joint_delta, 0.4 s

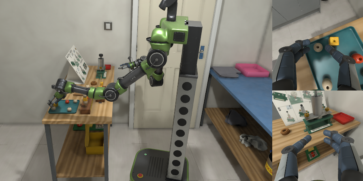R joints 62 7 101 77 -99 29, 502 -555 121, 93 -14 -34, -15 -99 0, 32, tips 0 -26 146, 12 24 147, -12 24 147. L joints 4 41 58 42 -80 59, 815 190 58, 58 -1 -81, -19 -97 -12, 40, tips 0 29 146, 12 -28 147, -12 -28 147. Torso joints 554. Base. Camera -45 1581 904, 16 -89 -42, -98 -20 4

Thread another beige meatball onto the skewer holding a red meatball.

Rt500500500i500500500m500500500 L499502462504527477501t500500500i500501500m500500500 B500500500
